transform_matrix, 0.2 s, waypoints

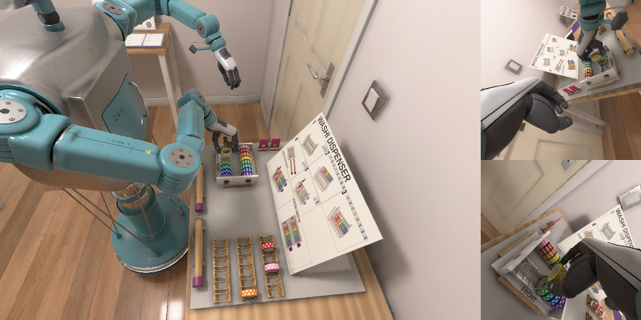R 426 35 104, 3 -25 -97, 99 12 0, 21, tips 15 21 124, 16 72 125, 7 44 63. L 430 294 215, 17 3 -99, -66 75 -9, 16, tips 16 -31 124, 24 -62 125, 6 -62 125. Base. Camera 470 -543 760, 1 63 -78, 100 2 4
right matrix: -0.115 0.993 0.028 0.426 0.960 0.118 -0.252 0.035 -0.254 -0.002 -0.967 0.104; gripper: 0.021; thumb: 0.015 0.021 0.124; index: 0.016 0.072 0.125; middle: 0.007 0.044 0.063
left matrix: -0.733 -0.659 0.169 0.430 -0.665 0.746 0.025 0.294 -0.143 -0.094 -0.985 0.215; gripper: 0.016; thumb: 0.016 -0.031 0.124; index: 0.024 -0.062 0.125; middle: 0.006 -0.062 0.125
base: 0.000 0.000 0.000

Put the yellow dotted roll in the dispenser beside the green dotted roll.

right matrix: -0.112 0.993 0.031 0.422 0.959 0.116 -0.258 0.042 -0.259 0.001 -0.966 0.081; gripper: 0.006; thumb: 0.016 0.034 0.122; index: 0.017 0.059 0.123
left matrix: -0.733 -0.659 0.170 0.430 -0.665 0.746 0.025 0.294 -0.143 -0.095 -0.985 0.215; thumb: 0.015 -0.031 0.124; index: 0.024 -0.063 0.125; middle: 0.006 -0.062 0.126
